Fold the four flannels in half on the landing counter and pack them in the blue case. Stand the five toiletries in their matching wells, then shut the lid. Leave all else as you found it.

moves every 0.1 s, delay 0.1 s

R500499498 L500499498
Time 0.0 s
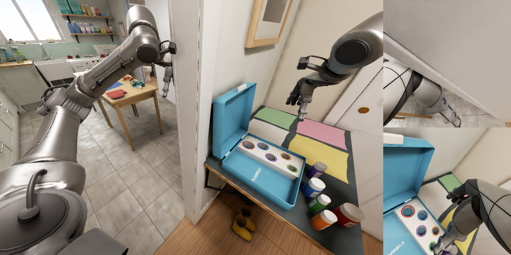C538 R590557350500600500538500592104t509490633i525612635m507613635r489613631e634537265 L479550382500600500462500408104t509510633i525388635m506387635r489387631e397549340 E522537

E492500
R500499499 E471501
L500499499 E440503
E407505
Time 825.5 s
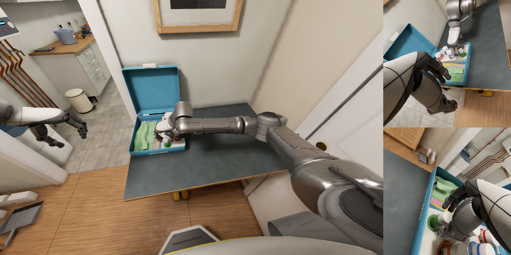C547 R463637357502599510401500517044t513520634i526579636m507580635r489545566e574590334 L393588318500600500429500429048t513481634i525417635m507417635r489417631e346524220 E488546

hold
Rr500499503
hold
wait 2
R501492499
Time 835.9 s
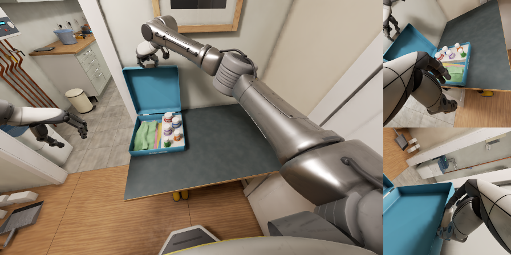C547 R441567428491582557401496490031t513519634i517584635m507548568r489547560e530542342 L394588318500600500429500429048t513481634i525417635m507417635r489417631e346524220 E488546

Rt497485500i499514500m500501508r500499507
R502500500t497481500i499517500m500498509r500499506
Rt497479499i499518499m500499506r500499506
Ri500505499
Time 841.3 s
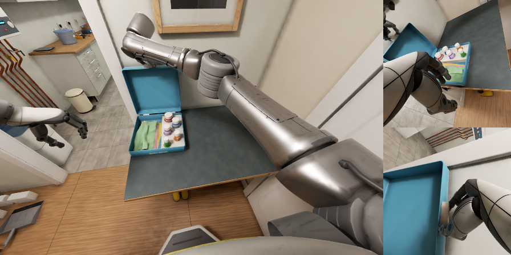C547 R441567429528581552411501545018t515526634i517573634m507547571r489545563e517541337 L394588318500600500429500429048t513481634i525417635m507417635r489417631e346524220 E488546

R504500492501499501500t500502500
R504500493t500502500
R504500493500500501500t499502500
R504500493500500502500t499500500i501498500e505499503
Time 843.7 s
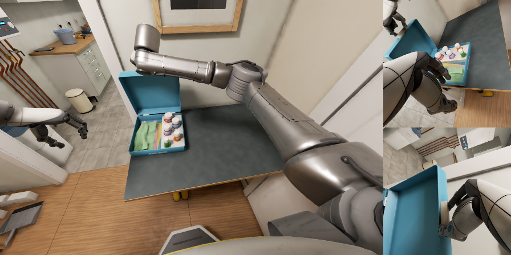C547 R444568408514582556411486544020t515525633i517575635m507548571r489546563e542549344 L394588318500600500429500429048t513481634i525417635m507417635r489417631e346524220 E488546

R506504478501499504500
R506505478501499504500e511509501
R505505479501499504500
R505506479500498504500
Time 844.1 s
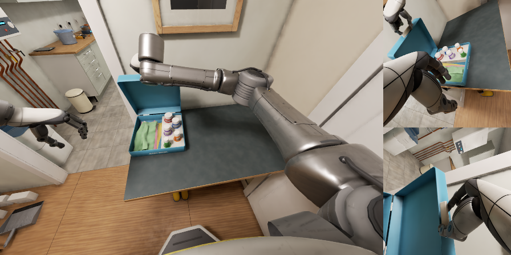C547 R445570398509581558412479543020t515526633i517575635m507548571r489546563e548554344 L394588318500600500429500429048t513481634i525417635m507417635r489417631e346524220 E488546

R505506480500498504500
R505507480501499504500
R505507479501499504500
R505508479501498504500
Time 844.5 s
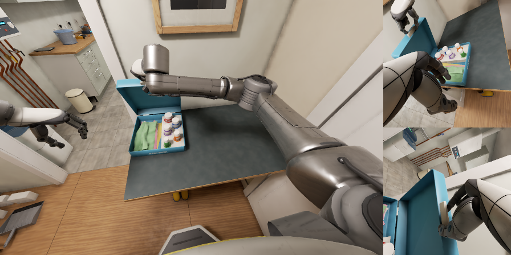C547 R447573390502581559413473540020t515526633i517575635m507548571r489546563e553560344 L394588318500600500429500429048t513481634i525417635m507417635r489417631e346524220 E488546

R505509480501498503500i500501500m500499502r500499501
R505510481501498503500m500499503r500499503
R505510481501498504500t500499501i500502501m500499505r500499505
R505511481501497504500t500498501m500500505r500499505
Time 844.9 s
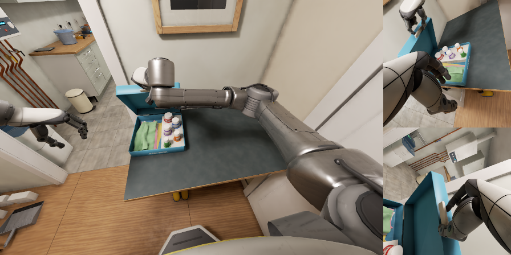C547 R448577381496580560413467537020t515526633i517576635m507547573r489545565e558567343 L393588318500600500429500429048t513481634i525417635m507417635r489417631e346524220 E488546

R504510483501497503500i500501500m500500504e508512497
R504509485500498502500
R503507488500499502500r500500501
R502505491500499502500
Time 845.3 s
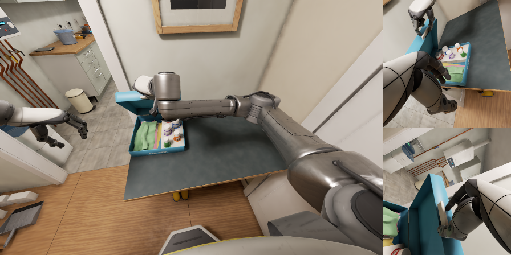C547 R449581374490579561413463533022t514524634i517577635m507547578r489544569e561573342 L393588318500600500429500429048t513481634i525417635m507417635r489417631e346524220 E488546

R502503495
hold
hold
hold
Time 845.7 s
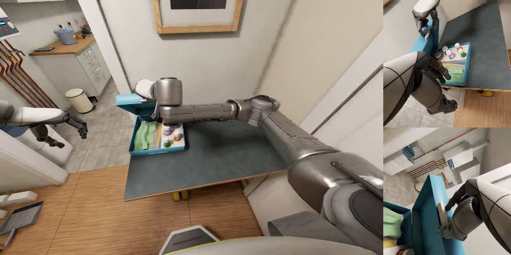C547 R449583372488578561414461533022t514523634i517577635m507547578r489544570e562576341 L393588318500600500429500429048t513481634i525417635m507417635r489417631e346524220 E488546

hold
hold
R501499500
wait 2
R501501497
R502503495501499501500t500501500
R503506491501498502500
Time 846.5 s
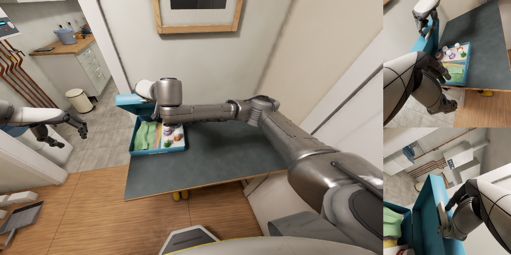C547 R449584371488578561414461533023t514523634i517577635m507547578r489544570e562576341 L393588318500600500429500429048t513481634i525417635m507417635r489417631e346524220 E488546

R503508488501498502500
R503511487502498503500
R503512485502497503500
R503513485501497503500
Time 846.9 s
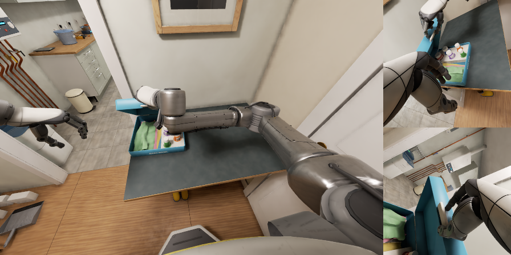C547 R450588367483576562414457529022t514524634i517577635m507547578r489544570e564582339 L393588318500600500429500429048t513481634i525417635m507417635r489417631e346524220 E488546

R504514486501497503500
R503515486501497502500
R503515487501497502500
R503515487501497503500e508515491
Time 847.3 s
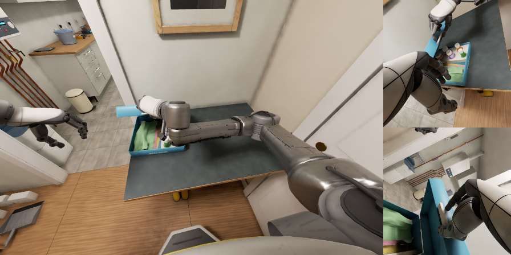C547 R450594361477575562415454524022t514524634i517577635m507547578r489544570e567590335 L393588318500600500429500429048t513481634i525417635m507417635r489417631e346524220 E488546

R503515487501497503500
R503516488501497502500
R503516489501496502500
R503516489501496502500
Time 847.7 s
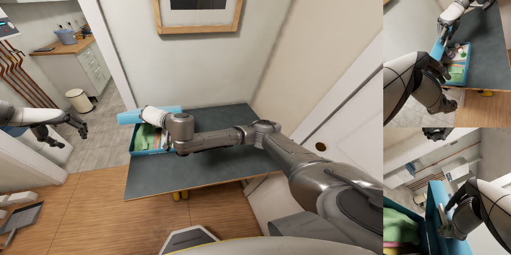C547 R451602355471573562416450519022t514524634i517577635m507547578r489544570e571597331 L393589318500600500429500429048t513481634i525417635m507417635r489417631e346524220 E488546

R503517489501497502500
R503517490502497502500
R503517491502496502500
R503518491501496502500
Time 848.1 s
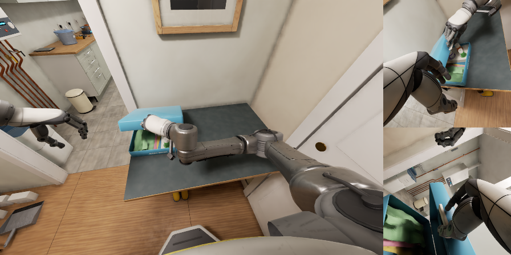C547 R451609351466570562416447514022t514524634i517577635m507547578r489544570e574605326 L393589318500600500429500429048t513481634i525417635m507417635r489417631e346524220 E488546

R503518492501497502500e508512489
R503517492501496502500e508511489
R503518492501496502500e508512488
R503518493501496501500e507513487
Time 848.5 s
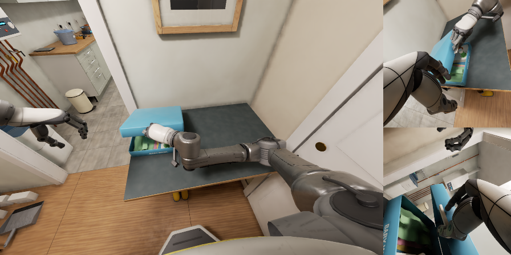C547 R452617348460568561417445508022t514524634i517577635m507547578r489544570e578611320 L393588318500600500429500429048t513481634i525417635m507417635r489417631e346524220 E488546

R503518494501496501500e507513486
R503518494501496501500e506512486
R503519495502496501500e506511487
R502517496502497501500
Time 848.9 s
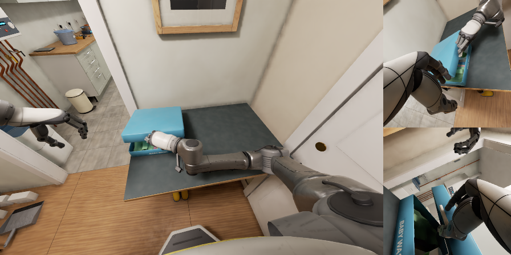C547 R452626345456566560418443502022t514524634i517577635m507547578r489544570e581617314 L393588318500600500429500429048t513481634i525417635m507417635r489417631e346524220 E488546

R502514497501497501500
R502510498t500500499
R502507498500498501500
hold
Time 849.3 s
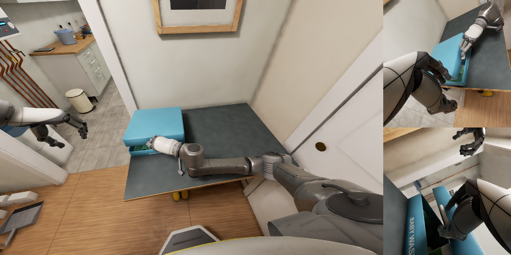C547 R452632344453565560418442499022t514524634i517577635m507547578r489544570e583621309 L393588318500600500429500429048t513481634i525417635m507417635r489417631e346524220 E488546

R501500499t500499500
hold
Rt500500501
hold
R501501499
R501504498
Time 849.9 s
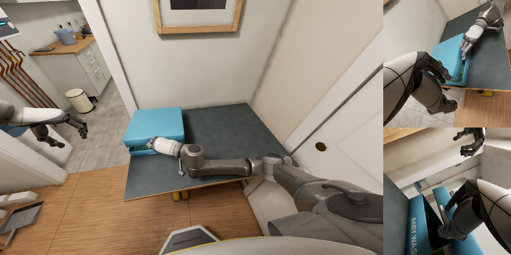C547 R452632344452565559419442498023t514523634i517577635m507547578r489544570e583622308 L393588318500600500429500429048t513481634i525417635m507417635r489417631e346524220 E488546

R502505498
R502504498
R501504498
R501504499
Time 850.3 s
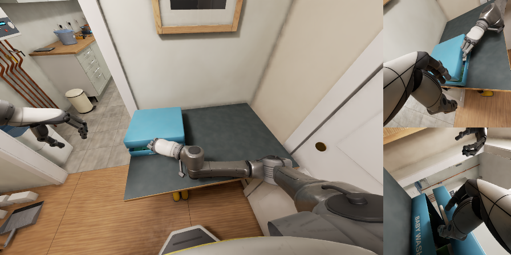C547 R453635343452565559419442498022t514523634i517577635m507547578r489544570e584623306 L393588318500600500429500429048t513481634i525417635m507417635r489417631e346524220 E488546

R501504499
R501505499
R502505499
R502504499
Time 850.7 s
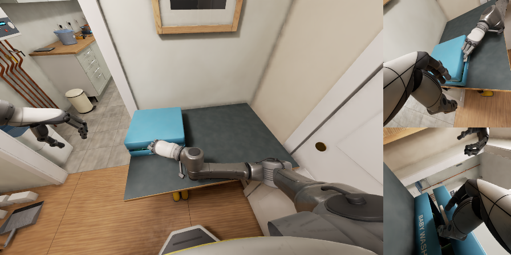C547 R453637343452565559419442498023t514523634i517577635m507547578r489544570e583625304 L393588318500600500429500429048t513481634i525417635m507417635r489417631e346524220 E488546

R501503499t500501499
R501503499
R501504499
R501504499
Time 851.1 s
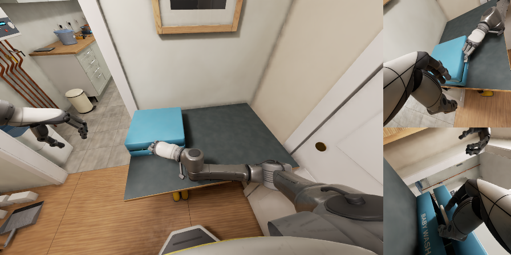C547 R453639343452565559419442498022t514524633i517577635m507547578r489544570e583626302 L393588318500600500429500429048t513481634i525417635m507417635r489417631e346524220 E488546

R501503499m500500501
R501502499t500499501
R501502499
R501503500
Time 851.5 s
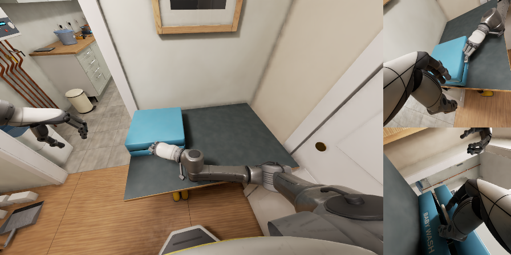C547 R453641343452565559419442498023t514524634i516578635m507547579r489544570e583628301 L393588318500600500429500429048t513481634i525417635m507417635r489417631e346524220 E488546

R501503500
R501503500
R501503500
R501504500
